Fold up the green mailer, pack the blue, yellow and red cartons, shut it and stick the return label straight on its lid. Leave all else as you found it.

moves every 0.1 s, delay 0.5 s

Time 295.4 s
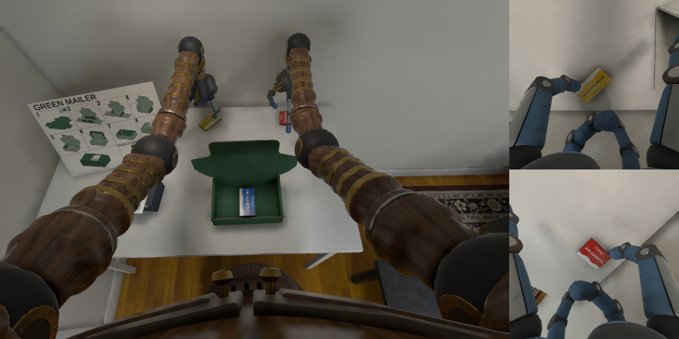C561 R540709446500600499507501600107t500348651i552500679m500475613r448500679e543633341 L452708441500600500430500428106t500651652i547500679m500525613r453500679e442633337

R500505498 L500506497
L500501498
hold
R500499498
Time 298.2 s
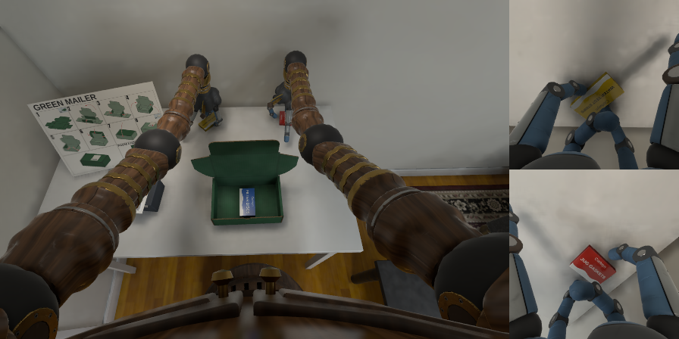C561 R540722446500600500507500600107t500348651i549500680m500475613r452500680e545631343 L453722442500600500432500427106t500651652i533501681m500525613r468500681e444630338

Ri494500499r506500499
Ri494500499r506500499
Ri494500499r506500499
Ri494500499r506500499
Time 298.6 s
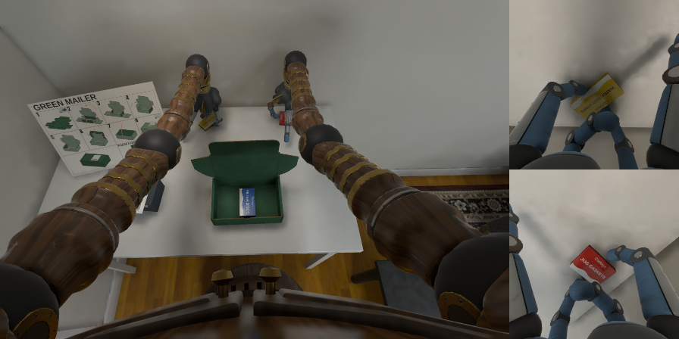C561 R540722446500600500507500600107t500348651i545500681m500475613r456500681e545631343 L453722442500600500432500427106t500651652i533501681m500525613r468499680e444630338

Ri494500499r506500499
R500498497i494500499r506499499
Ri493500498r507499498
Ri492500498r508499497
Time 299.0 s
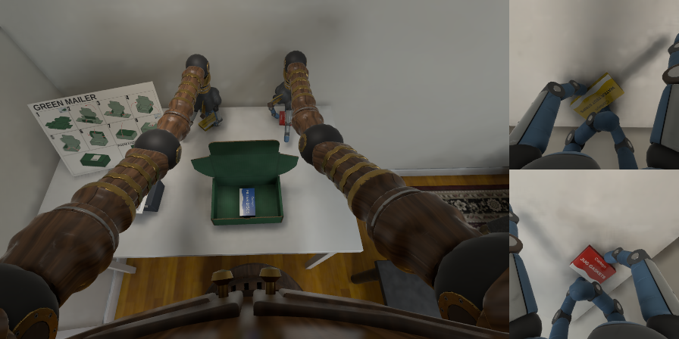C561 R540722446500600500507500600107t500348651i538500681m500475613r463500680e545631343 L453722442500600500432500427106t500651652i533501681m500525613r468499680e444630338

Ri492500497
Rr508500497
Ri492500497r508501497
R500496498 L500496498
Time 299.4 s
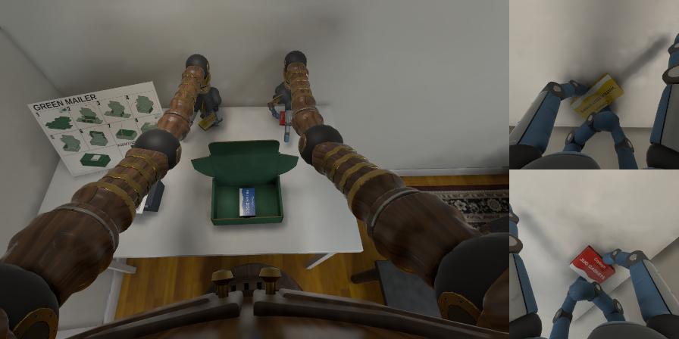C561 R540722446500600500507500600107t500348651i536500681m500475613r465500681e545632342 L453722442500600500432500427106t500651652i533501681m500525613r468499680e444630338

R500492498e502485507 L500492498e502483507
R500488497e502479507 L500488497e502477508
R501483497e502474507 L500483497e502473507
R501479497e502472507 L500479497e502471507
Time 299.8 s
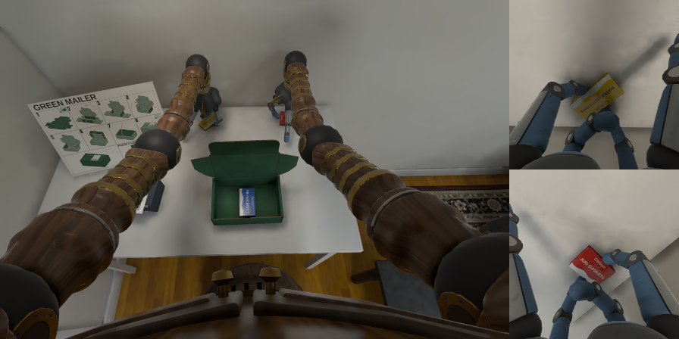C561 R540722446500600500507500600107t500348651i536500681m500475613r465500680e545632342 L453722442500600500432500427106t500651652i533501681m500525613r468499680e444630338

R500475498e502470507 L500474498e502469507
R500472498e502471506 L500471498e501470506
R500473498e502471506 L500473497e501471506
R500474498e502470507 L500475497e501470507
